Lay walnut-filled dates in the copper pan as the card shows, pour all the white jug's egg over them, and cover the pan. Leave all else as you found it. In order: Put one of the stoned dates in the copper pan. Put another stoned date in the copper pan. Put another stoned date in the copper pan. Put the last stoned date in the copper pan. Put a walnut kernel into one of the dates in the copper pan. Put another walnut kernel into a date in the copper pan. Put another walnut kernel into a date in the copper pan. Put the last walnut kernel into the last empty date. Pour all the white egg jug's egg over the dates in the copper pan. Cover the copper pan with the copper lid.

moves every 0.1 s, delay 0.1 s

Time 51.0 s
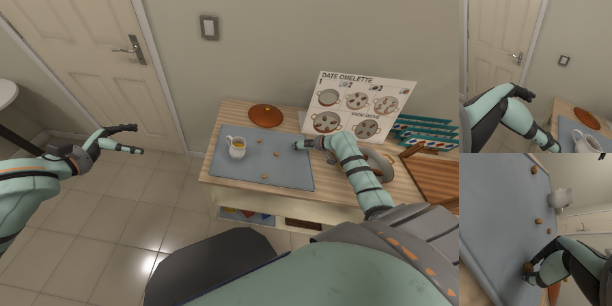C554 R587646365508586551401500515006t512524605i513549606m505536562e605604269 L439580319579545542548497412080t513510603i518411604m503411605e379592223

Ri502490496
R500494498t501510497i501491497m500500497
R501486498t501506498i501494498m500500497
R506480496500501500500t501505499i501496499
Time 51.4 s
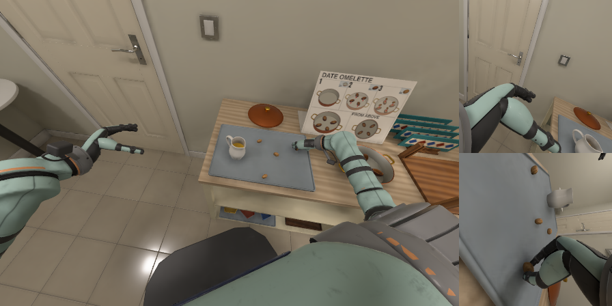C554 R587645365508586551401500515005t513525604i513548605m505536559e606603269 L439580319579545542548497412080t513510603i518411604m503411605e379592223

R514477491500503500500m500500498
R524479485500505500500
R533483480500507500500
R539488476500508500500t501506498i501494498
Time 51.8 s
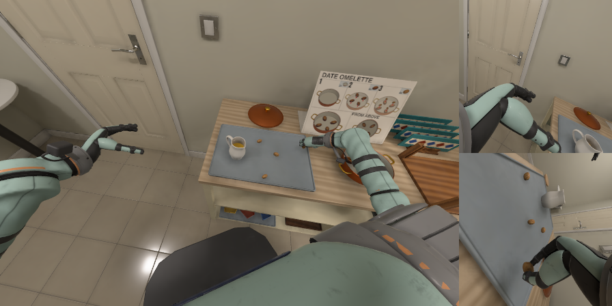C554 R593637361510586550402500520006t513524604i514549606m505537557e611599265 L439580318579545542548497412080t513510603i518411604m503411605e380592223

R542491475500509500500t501508498i501493498m500501499
R543493475500509500500t501509498i501492497m500501498
R543494475500509500500t501509498i501491497
R543494474500509500500t501510497i501489496m500500498
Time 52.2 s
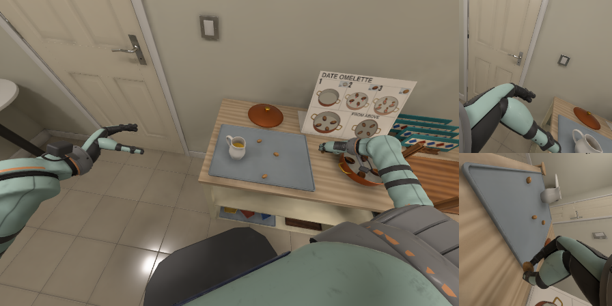C554 R611633351516586548405500532006t513525604i514549606m505537556e616595253 L439580319579545542548497412080t513510603i518411604m503411605e379592223

R543494474500509500500t501511497m500500498e503496478
R542494475500509499500
R539495476500509499500
R535495478500508500500
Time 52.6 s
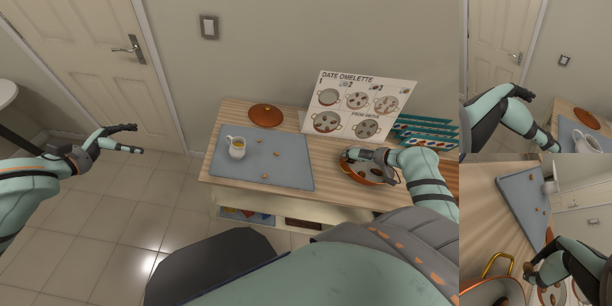C554 R631631340523586546411500545005t513525604i513548605m505538553e618592244 L439580319579545542548497412080t513510603i518411604m503411605e379592223

R532496481500507500500t501509498i502491497
R528498483500506499500t501506499i501494499
R523500486500505499500t501505499i501495499m500500501
R517502489t500505499m500500502
